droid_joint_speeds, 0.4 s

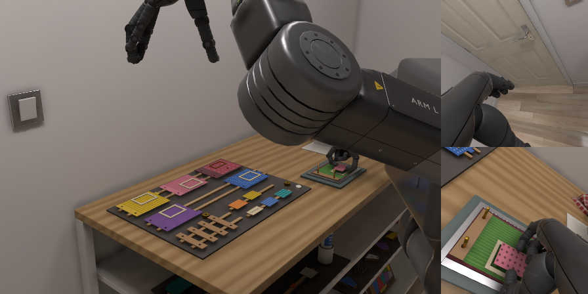R joints -40 29 75 81 71 -67 -32, 46 -708 18, 5 12 -99, 81 -59 -3, 18, tips 17 24 106, 17 70 107, 6 44 65, -10 43 57, -22 41 52. L joints 112 22 -61 88 74 -112 59, 465 82 531, 0 0 -100, -100 0 0, 96, tips 15 12 123, 21 -106 124, 4 -106 125, -13 -107 122, -28 -104 102. Torso joints 360. Base. Camera 331 787 646, 8 -93 -35, -100 -9 0

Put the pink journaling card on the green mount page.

[0.03, -0.03, 0.01, -0.02, 0.02, 0.02, 0.00, 0.97, 0.000, 0.000, 0.000, 0.000, 0.000, 0.000, 0.000, 0.000, 0.000, 0.000, 0.000, 0.000, 0.000, 0.000, 0.000, 0.00, 0.00, 0.00, 0.00, 0.00, 0.00, 0.00, 0.00, 0.000, 0.000, 0.000, 0.000, 0.000, 0.000, 0.000, 0.000, 0.000, 0.000, 0.000, 0.000, 0.000, 0.000, 0.000, 0.000, 0.000, 0.000, 0.000]
